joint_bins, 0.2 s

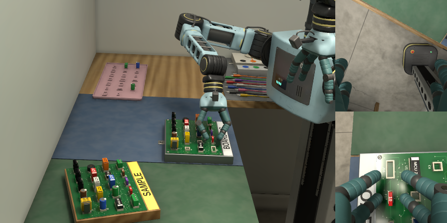R joints 103 32 -101 115 -91 53 -67, 430 41 62, 20 46 -86, 89 -45 -3, 25, tips 19 -21 131, 19 21 131, -19 20 131, -19 -20 131. L joints 169 47 -146 73 -51 115 -81, 403 403 355, 0 0 -100, 0 -100 0, 112, tips 19 66 131, 19 -66 131, -19 -66 131, -19 66 131. Torso joints 632. Base. Camera 1200 1217 755, -42 -81 -40, -90 44 5

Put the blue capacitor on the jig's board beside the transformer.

133 130 134 128 137 134 125 56 128 128 128 128 128 128 128 128 128 128 128 128 128 128 128 128 128 128 128 255 128 128 128 128 128 128 128 128 128 128 128 128 128 128 128 128
